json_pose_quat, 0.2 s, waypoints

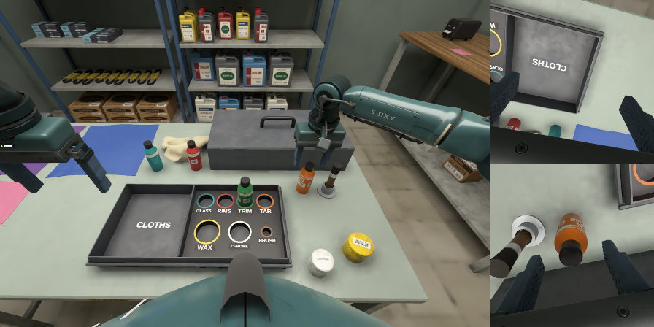R 532 -183 123, 0 0 -100, 0 100 0, 64. L 339 303 260, 0 0 -100, 0 100 0, 110. Base. Head 0 45. Camera 110 0 539, 71 0 -71, 0 -100 0
{"right": {"position": [0.532, -0.183, 0.123], "rotation": [0.001, 0.002, 1.000, 0.002], "gripper": 0.064}, "left": {"position": [0.339, 0.303, 0.260], "rotation": [0.000, 0.000, 1.000, 0.000], "gripper": 0.110}, "base": [0.000, 0.000, 0.000], "head": [0.000, 0.786]}

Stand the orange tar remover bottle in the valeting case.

{"right": {"position": [0.532, -0.184, 0.103], "gripper": 0.061}, "head": [-0.001, 0.784]}
